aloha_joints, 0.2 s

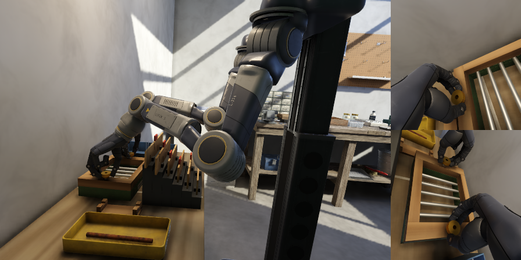R joints -42 40 54 72 4 -84 -70, 539 -25 82, 0 0 -100, 47 88 0, 21, tips 13 28 124, 24 64 125, 6 65 125, -10 40 60, -21 40 54. L joints 43 35 -76 92 5 -77 54, 534 175 81, -1 0 -100, -96 -29 1, 22, tips 16 -28 124, 24 -65 125, 6 -65 125, -10 -40 59, -21 -41 54. Torso joints 655. Base. Camera 209 765 369, 9 -97 -21, -99 -10 7
[0.750, 0.607, -1.326, 1.598, 0.080, -1.343, 0.940, 0.23, 0.016, -0.028, 0.124, 0.024, -0.065, 0.125, 0.006, -0.065, 0.125, -0.010, -0.040, 0.059, -0.021, -0.041, 0.054, -0.726, 0.691, 0.934, 1.258, 0.068, -1.473, -1.228, 0.22, 0.013, 0.028, 0.124, 0.024, 0.064, 0.125, 0.006, 0.065, 0.125, -0.010, 0.040, 0.060, -0.021, 0.040, 0.054, 0.655, 0.000, 0.000, 0.000]

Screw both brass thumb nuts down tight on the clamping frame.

[0.930, 0.682, -1.429, 1.603, 0.410, -1.095, 0.451, 0.08, 0.016, -0.043, 0.120, 0.023, -0.058, 0.123, 0.006, -0.059, 0.123, -0.010, -0.041, 0.057, -0.021, -0.041, 0.052, -0.945, 0.615, 1.040, 1.415, -0.088, -1.253, -0.768, 0.07, 0.017, 0.041, 0.121, 0.023, 0.057, 0.124, 0.006, 0.060, 0.123, -0.010, 0.040, 0.058, -0.021, 0.040, 0.053, 0.655, 0.000, 0.000, 0.000]
